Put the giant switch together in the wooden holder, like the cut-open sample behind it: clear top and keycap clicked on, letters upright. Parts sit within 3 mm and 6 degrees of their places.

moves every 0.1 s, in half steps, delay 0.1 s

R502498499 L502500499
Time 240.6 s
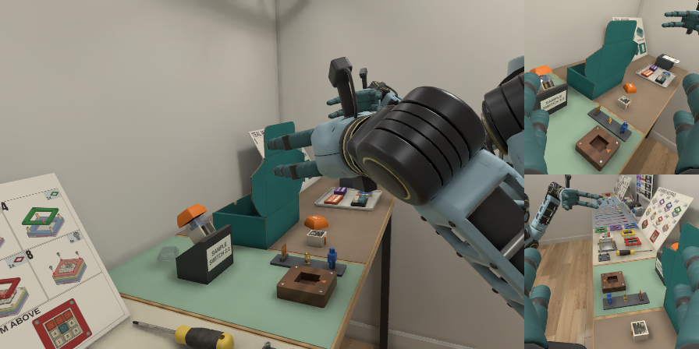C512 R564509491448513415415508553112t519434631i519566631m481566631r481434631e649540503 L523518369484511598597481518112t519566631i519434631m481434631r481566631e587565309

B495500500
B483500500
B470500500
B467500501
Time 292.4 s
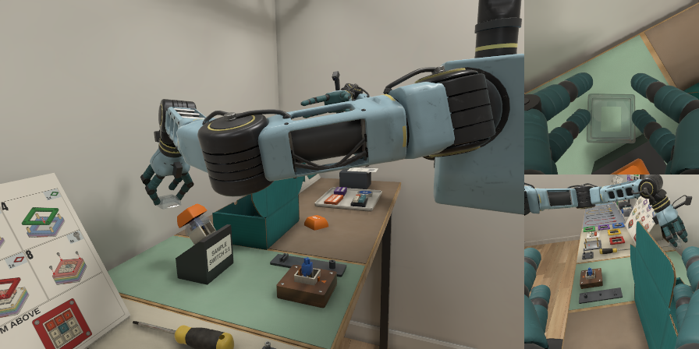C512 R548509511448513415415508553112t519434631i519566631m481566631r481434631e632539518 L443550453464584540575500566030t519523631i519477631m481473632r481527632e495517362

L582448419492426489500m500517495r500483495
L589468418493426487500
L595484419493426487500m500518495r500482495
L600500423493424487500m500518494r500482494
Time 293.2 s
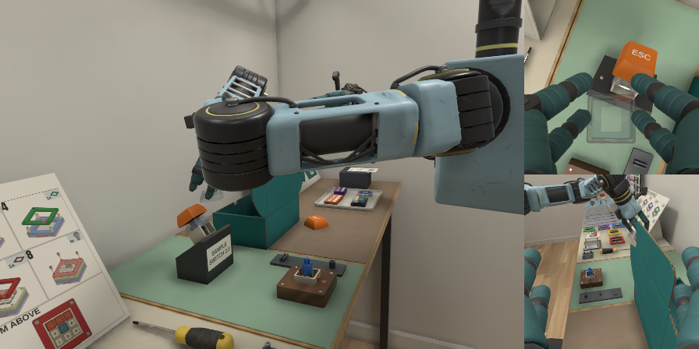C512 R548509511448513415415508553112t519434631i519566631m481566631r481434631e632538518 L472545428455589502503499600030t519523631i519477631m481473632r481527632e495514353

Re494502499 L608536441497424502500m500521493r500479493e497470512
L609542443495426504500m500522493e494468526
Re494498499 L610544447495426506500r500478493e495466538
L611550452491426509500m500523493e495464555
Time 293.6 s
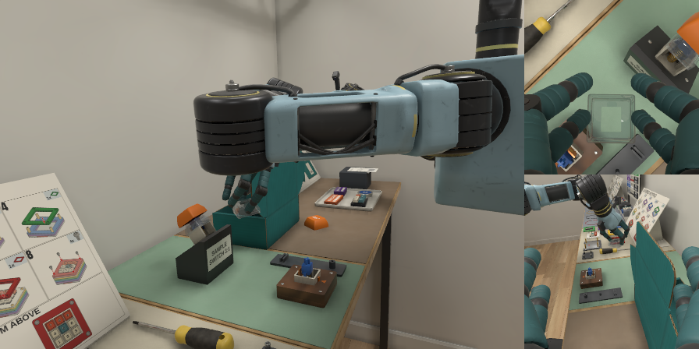C512 R548509511448513415415508553112t519434631i519566631m481566631r481434631e631539518 L493553417457588480456499590030t519523631i519477631m481473632r481526631e495509355

L609552453487426509500m500523492r500477492e495466565
L607556457487426509500m500524492e498468573
L605558461487426507500e502474575
L590558467489434505500m500525492r500476492e505478568
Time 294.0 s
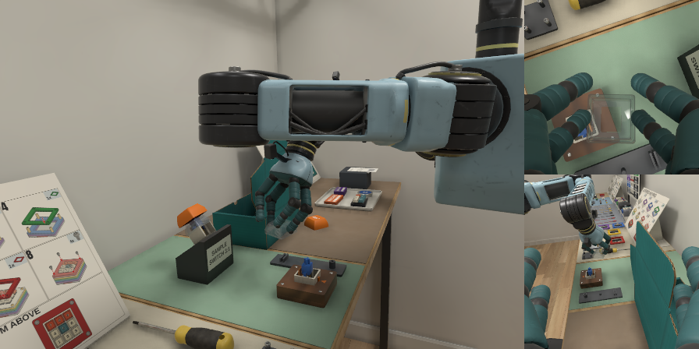C512 R548509511448513415415508553112t519434631i519566631m481566631r481434631e631539518 L511562410464584459423499564030t519523631i519477631m481473632r481526631e495504366

L568556475491448501500m500525491e507482557
L544544483494464499500m500526491r500475491e507488540
L523528491
Lm500527490r500474491
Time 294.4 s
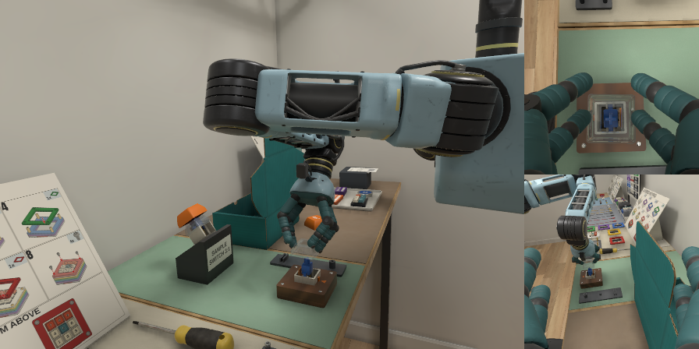C512 R548509511448513415415508553112t519434631i519566631m481566631r481434631e631539518 L520570407475582448410500544030t519523631i519477631m481474631r481526631e495501373

hold
Lm500528490r500473490
hold
L502498499m500529489r500472490
hold
L500506500r500471489e501496504
L500518503501498502500m500530489e505490516
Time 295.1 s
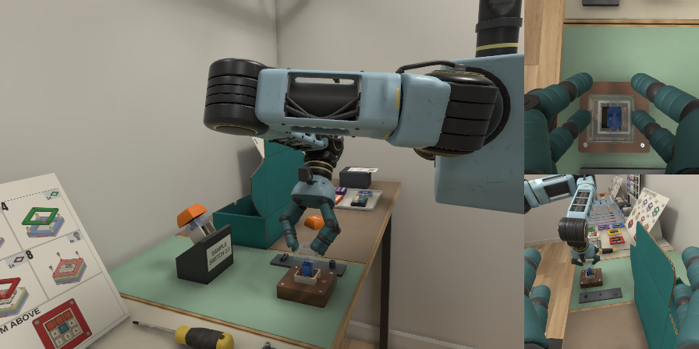C512 R548509511448513415415508553112t519434631i519566631m481566631r481434631e631539518 L520570407476582448410501543030t519523631i519477631m481474631r481526631e495501373

L498528504m500530488e505490521
L500530503m500531488r500470489
L500526500r500470488
L500524497r500469488
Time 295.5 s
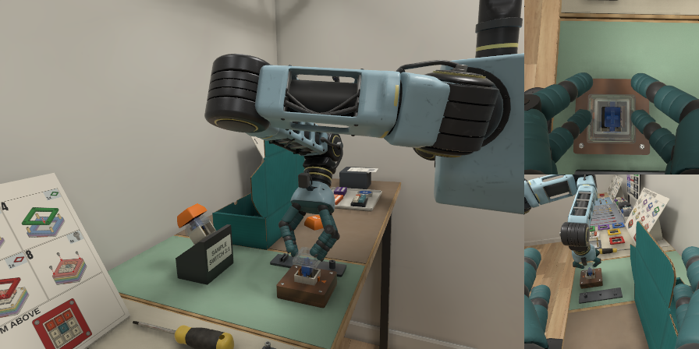C512 R548509511448513415415508553112t519434631i519566631m481566631r481434631e631539518 L520574407476582448409500542030t519523631i519477631m481474631r481526631e496500376

L500524497m500532487
L500524497
L502522499r500468487
L502518499m500533487
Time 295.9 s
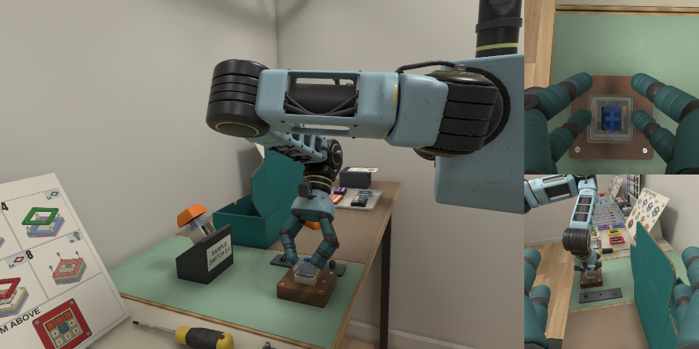C512 R548509511448513415415508553112t519434631i519566631m481566631r481434631e631539518 L520578407476582448409500542030t519523631i519477631m481474631r481526631e496502377

L502518499r500467487
L500518497m500533486r500467486
L500522497m500534486r500466486
L500526497
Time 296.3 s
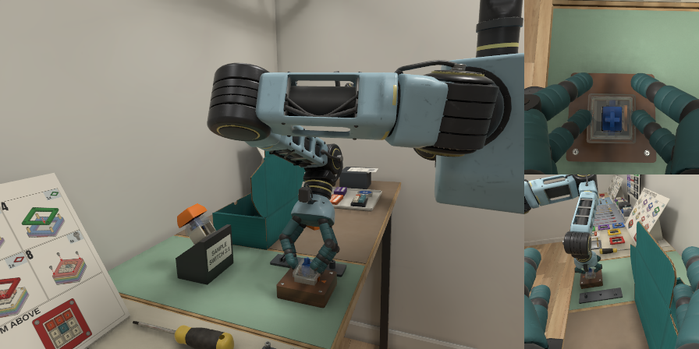C512 R549509511448513415415508553112t519434631i519566631m481566631r481434631e631539518 L520580407475582448409500542030t519523631i519477631m481474631r481527631e496503378

L500528497r500465485
Lm500535485r500464485
Lr500463485
L499524498r500462485
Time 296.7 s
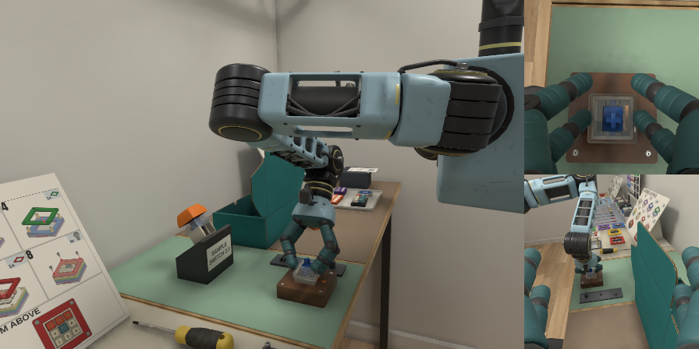C512 R549509511448513415415508553112t519434631i519566631m481566631r481434631e631539518 L520581407475582448409499542030t519523631i519477631m481475631r481528631e496504378

Lm500535485r500461484
hold
Lm500536485r500460484
L499514498r500460483
L499504498
L499494498m500537485
L500486497
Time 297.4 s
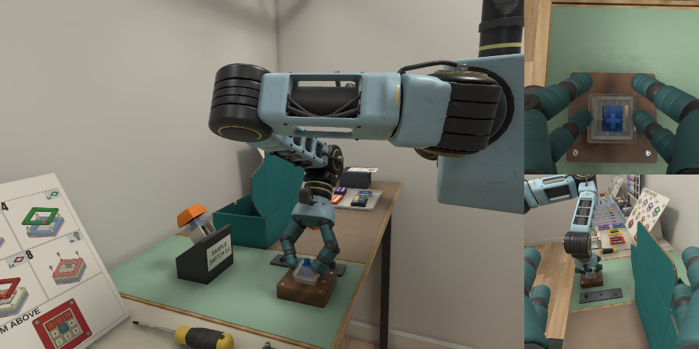C512 R549509511448513415415508553112t519434631i519566631m481566631r481434631e631539518 L520581407476582449409500542030t519523631i519477631m481474631r481527631e496504377

Lm500538484
L503490498
Lm500539483
Lm500539482
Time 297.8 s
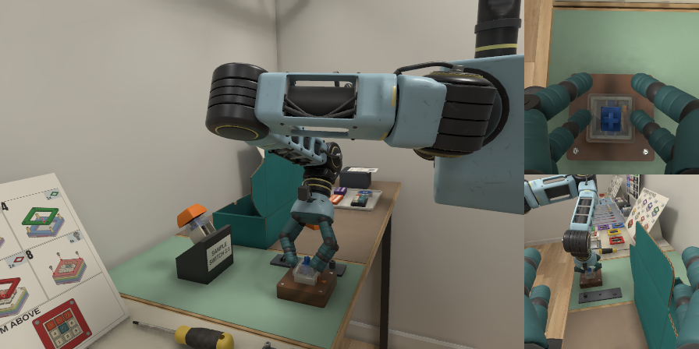C512 R548509511448513415415508553112t519434631i519566631m481566631r481434631e631539518 L520579407476582448409500542030t519523631i519477631m481474632r481525631e496503377

hold
Lr500461482
Lm500539481
hold
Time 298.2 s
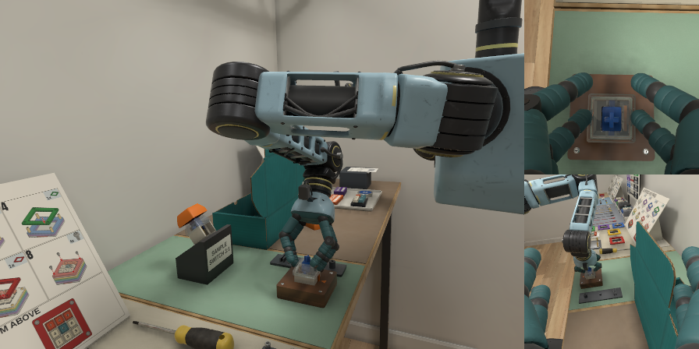C512 R548509511448513415415508553112t519434631i519566631m481566631r481434631e631539518 L520579407476582448409500542030t519523631i519477631m481474632r481526632e496503377

L500500497
Lr500461481
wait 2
L500506497
L500512497
L502512499
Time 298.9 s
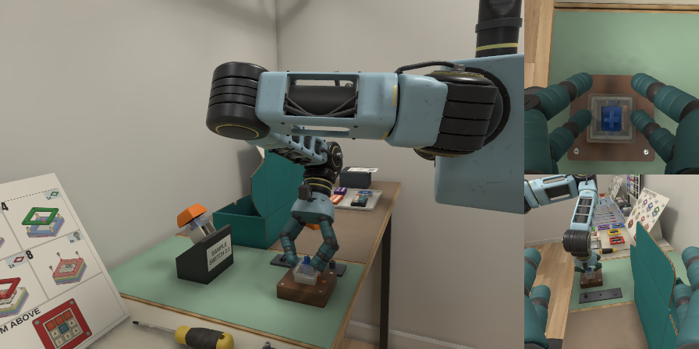C512 R548509511448513415415508553112t519434631i519566631m481566631r481434631e631539518 L520579407476582448409500542030t519523631i519477631m481474632r481526632e496503377

hold
L502504499
hold
hold
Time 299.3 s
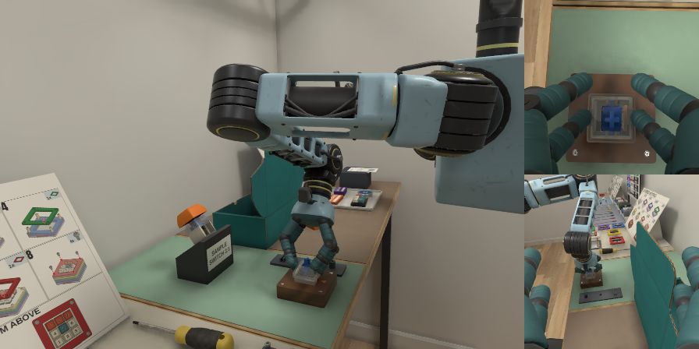C512 R549509511448513415415508553112t519434631i519566631m481566631r481434631e631539518 L520580407476582448409500542030t519523631i519477631m481474632r481526632e496503377

Lt500512500i500488500m500489499r500510499
Lt500524500i500476500m500474498r500525499
Lt500533500i500466500m500458496r500542496
Lt500531500i500467500m500461497r500540497
Li500477499m500479499r500521499
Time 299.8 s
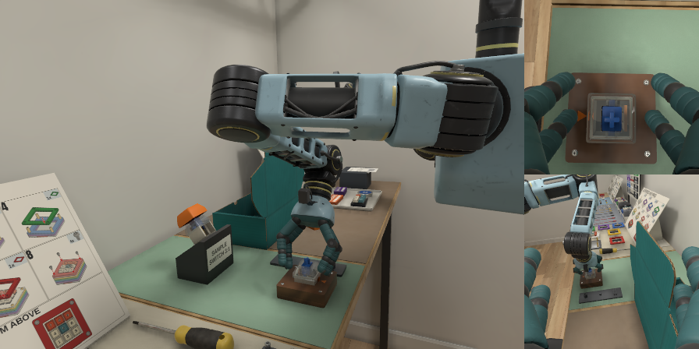C512 R548509511448513415415508553112t519434631i519566631m481566631r481434631e631539518 L520581407476582448409500542073t519546632i519457632m481453632r481547632e496504377

Lm500494500r500506500
Lr500498501
Lm500502501
hold
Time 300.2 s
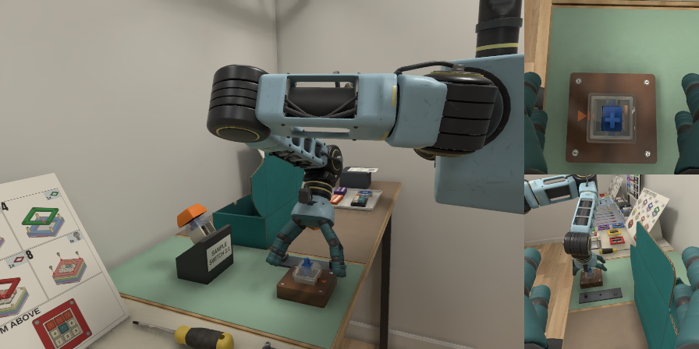C512 R549509511448513415415508553112t519434631i519566631m481566631r481434631e631539518 L520581407476582448409500542112t519566631i519434631m481433630r481567631e496504377

R501506494502506499500t500512500i500488500m500488500r500512500 L500488497t500489500i500512500m500513501r500487501
R499518488508518497500 L500466497t500488500
R500536483511532492500t500511500i500489500m500489500r500511500 L496442498t500490499i500511499m500511500r500488500
R498552477516548488500t500510499i500490499m500490499r500510499 L490424497t500490499i500510499m500510499r500490499e505448484
R498562474518556484500t500511500i500490500m500490500r500510500 L470418497t500489500i500511500m500510500r500490500e508434474
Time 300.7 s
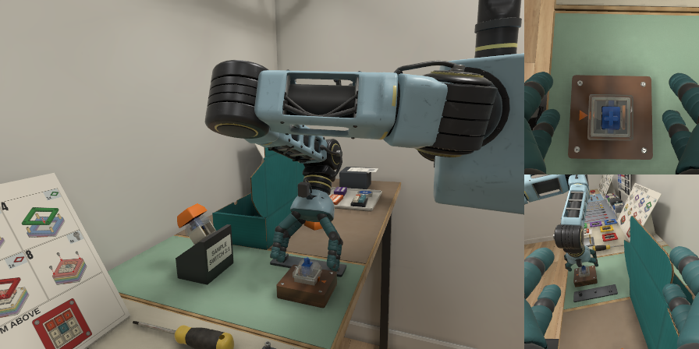C512 R548513510439518423423508563090t519447631i519554632m481554632r481446632e641541517 L519575407476582448409500542091t519553631i519446631m481446632r481553632e496499375

R496566471520562483500t500510500i500489500m500489500r500511500 L445422495t500488500i500512500m500511500r500489500e508438460
R493570473519562482500t500512500i500481500m500481500r500519500 L418434495t500489500i500512500m500511500r500488500e505462452
R490572473516564478500t500502500i500497500m500497500r500503500 L399448497t500496500i500505500m500510500
R490572473514562478500t500513498i500481497m500481497r500519497 L388462495t500496500i500505500m500504500r500496500
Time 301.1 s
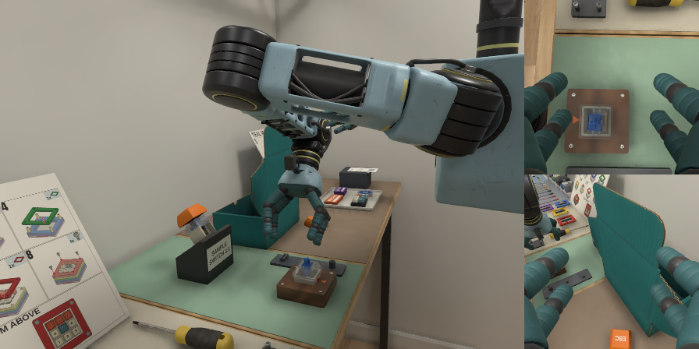C512 R547523507421530447447507584066t519459631i519541632m481541632r481459632e655541514 L512563407476582448409500542066t519540631i519458631m481457631r481542631e497492369

R490572473512562476500t500497500i500504500m500504500r500496500 L382476494t500499500i500501500m500500499
R490570473510562476500i500505500m500505500 L380486495t500491499i500514499m500512499r500488499
R490570475507562475500r500490500 L378494495t500499500i500502500m500502500r500498500
R487568482504564478500 L380502495
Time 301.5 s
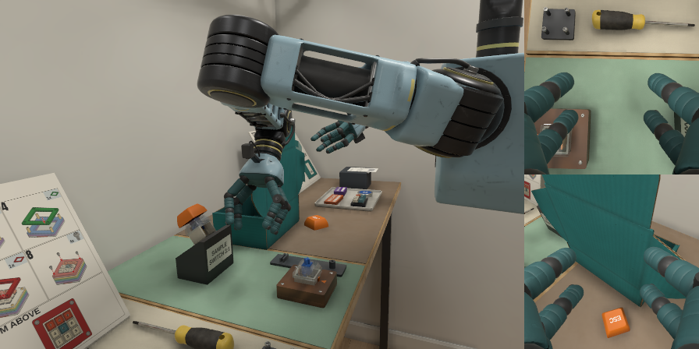C512 R544537503413546481481505598059t519461631i519537631m481537631r481463631e666532514 L493558407477582448409501542056t519536631i519463631m481463631r481536631e497491362

R485568489502566476500 L382508494m500497500r500504500
R484568492500568476500 L395514495i500498500
R485568493497568475500 L413516496
R485570493495568476500 L440514496
